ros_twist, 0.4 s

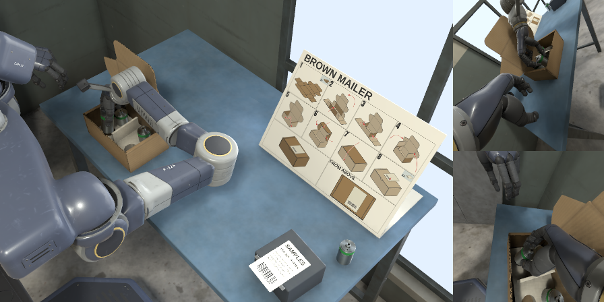R 356 222 880, -28 13 -95, 48 88 -3, 26, tips 13 25 124, 23 66 125, 4 67 125, -10 43 56, -22 42 51. L 297 398 925, 25 -2 -97, -63 75 -18, 45, tips 15 -17 125, 24 -77 125, 6 -77 126, -10 -40 66, -21 -39 60. Base. Camera -82 -747 1864, 45 49 -75, 73 -68 0

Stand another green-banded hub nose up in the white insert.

right_twist: {linear: {x: 0.011, y: 0.000, z: -0.013}, angular: {x: 0.01, y: -0.02, z: 0.00}}
right_gripper: {position: 0.011}
right_thumb: {thumb_x: 0.000, thumb_y: 0.000, thumb_z: 0.000}
right_index: {index_x: 0.000, index_y: 0.000, index_z: 0.000}
right_middle: {middle_x: 0.000, middle_y: 0.000, middle_z: 0.000}
right_ring: {ring_x: 0.000, ring_y: 0.000, ring_z: 0.000}
right_little: {little_x: 0.000, little_y: 0.000, little_z: 0.000}
left_twist: {linear: {x: 0.000, y: 0.000, z: 0.000}, angular: {x: 0.00, y: 0.00, z: 0.00}}
left_gripper: {position: 0.046}
left_thumb: {thumb_x: 0.000, thumb_y: 0.000, thumb_z: 0.000}
left_index: {index_x: 0.000, index_y: 0.000, index_z: 0.000}
left_middle: {middle_x: 0.000, middle_y: 0.000, middle_z: 0.000}
left_ring: {ring_x: 0.000, ring_y: 0.000, ring_z: 0.000}
left_little: {little_x: 0.000, little_y: 0.000, little_z: 0.000}
cmd_vel: {linear: {x: 0.000, y: 0.000}, angular: {z: 0.000}}
